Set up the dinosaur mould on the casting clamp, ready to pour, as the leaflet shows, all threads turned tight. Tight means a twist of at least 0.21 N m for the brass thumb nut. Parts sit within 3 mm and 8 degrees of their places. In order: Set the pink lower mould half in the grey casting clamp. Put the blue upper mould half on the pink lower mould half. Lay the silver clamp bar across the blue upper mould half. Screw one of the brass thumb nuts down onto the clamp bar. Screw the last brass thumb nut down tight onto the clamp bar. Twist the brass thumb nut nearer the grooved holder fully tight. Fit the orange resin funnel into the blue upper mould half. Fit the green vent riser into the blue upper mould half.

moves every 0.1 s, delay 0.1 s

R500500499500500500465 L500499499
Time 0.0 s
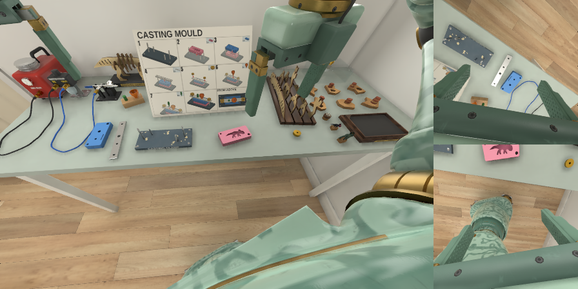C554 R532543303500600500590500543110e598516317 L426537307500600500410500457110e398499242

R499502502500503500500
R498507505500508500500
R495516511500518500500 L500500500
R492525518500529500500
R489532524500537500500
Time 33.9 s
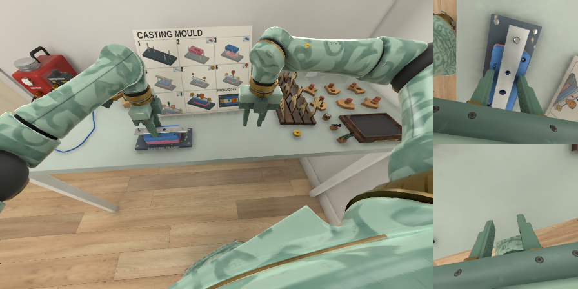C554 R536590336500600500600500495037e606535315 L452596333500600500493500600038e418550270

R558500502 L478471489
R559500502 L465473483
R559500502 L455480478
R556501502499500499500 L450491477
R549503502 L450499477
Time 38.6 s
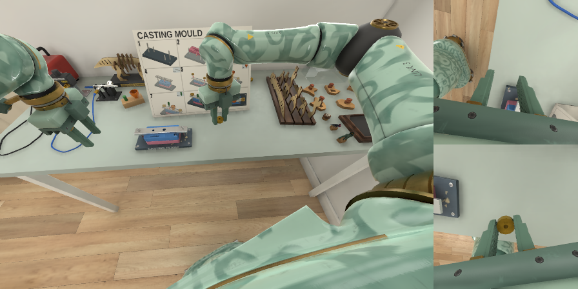C554 R503588338501600499587499549026e578531328 L413585315500600500493500600038e390545248

R442493499500486501500
R445495499500487501500
R452497499500489501500
R469502500501493501500
R486506501501497501500
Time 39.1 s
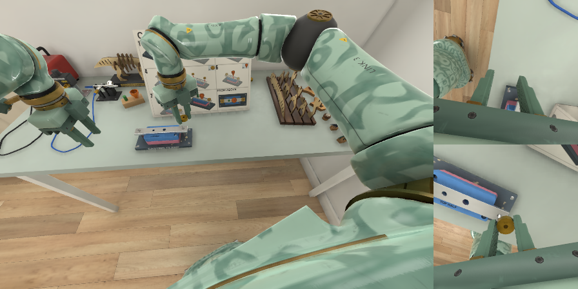C554 R475586337501600499574500567026e549529329 L413585315500600500493500600038e390545248

R496506501
hold
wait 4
R501499500
hold
R501499500
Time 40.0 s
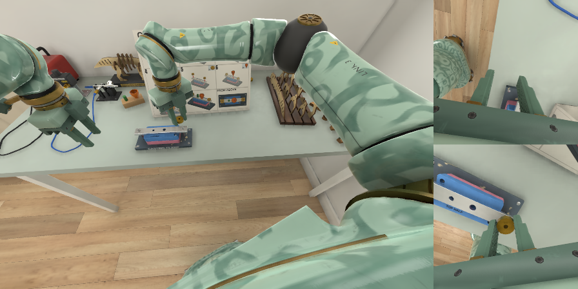C554 R472588337500600500573500568026e545530328 L413585315500600500493500600038e390545248

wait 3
R501499498
R502500496
R503500494
R503500494
R503500495
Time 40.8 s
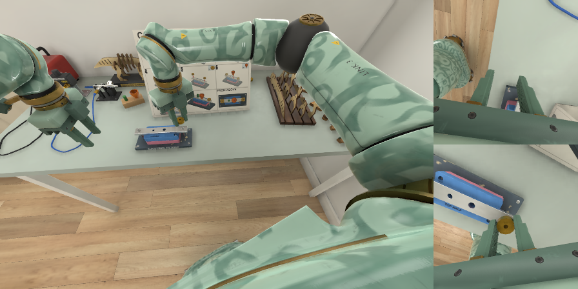C554 R473588336500600500573500568026e546530328 L413585315500600500493500600038e390545248

R502500495
R502501497
R501503498
R500504499
R500504499
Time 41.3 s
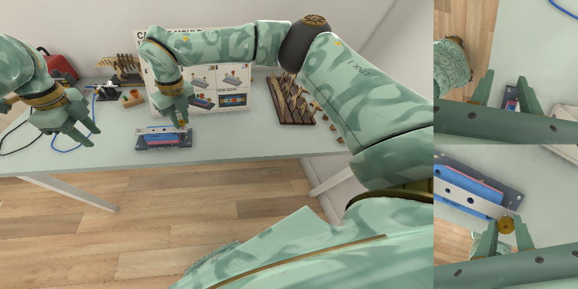C554 R474589334500600500573500568026e547531329 L413585315500600500493500600038e390545248

R501504500
R501504500
R500504499
R500504499
R500504499
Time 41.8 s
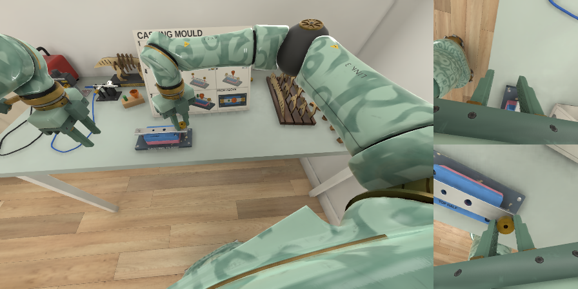C554 R474592334500600500573500568026e547532329 L413585315500600500493500600038e390545248

R501504499
hold
R500499500
hold
hold
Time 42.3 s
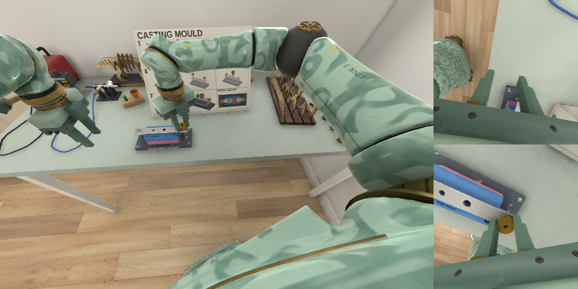C554 R474592334500600500573500568025e547532329 L413585315500600500493500600038e390545249

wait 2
R500499499500524500505
R500499499501549500500
R499499499501559500500
R499499499501559500500
R499499500501559500500e499513500
